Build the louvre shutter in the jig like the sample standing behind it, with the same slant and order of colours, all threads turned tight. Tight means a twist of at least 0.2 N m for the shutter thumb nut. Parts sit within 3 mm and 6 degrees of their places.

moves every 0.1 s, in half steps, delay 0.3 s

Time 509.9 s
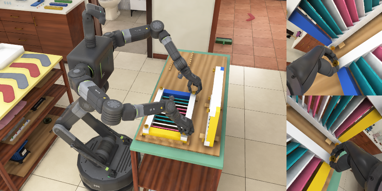C539 R555772508500600500597500477018t515531624i524564625m506563625r490541557l478540552e463702476 L581772599500600501406500534017t516470624i523437625m505437625r490459557l478459552e521691669

R498496499500560500500t502511497i498494498m500495498r499501499 L498496499498558499500r500498499
R498496499500560500500t502511497i499495498r500502499 L498496499501560498500t499485495i499507498e495568518
R498498499500566500500 L498496499501568498500e499588504
R498498499500572500500r500501500 L500496500500574500500e499592485
R498498499500578500500e547504563 L498496499500580500500e506582457
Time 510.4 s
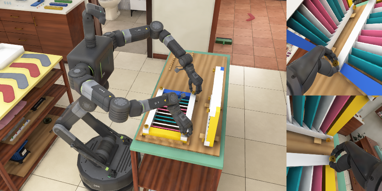C539 R555772508500600500570500428019t516530624i524564625m506563625r490542556l478542551e470705483 L581772599500600500437500578018t516470624i523437625m505437625r490458556l478458551e519695674

R498498499500584500500t501513496 L498496499501586498500e512564430
R498496499500586500500 L498496499501588498500
R496496499500572500500t502516495i498493498m500493497 L498496499501574498500
R496498499500542500500 L496496499501544498500
Rt503517495i499492498m500492497 L496494499t499484495i499508497m501508497
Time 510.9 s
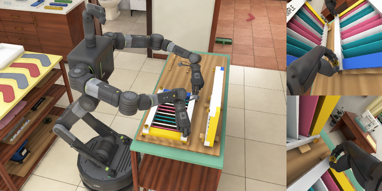C539 R555772508501600500512500401019t515530624i524564625m506563625r490543556l478542551e481707496 L581772600500600500498500600017t516469624i524436625m505437625r490457556l478458551e520714668

hold
hold
Rt502515496i498493498m500493498
Rt502514496m500494498
L496494499
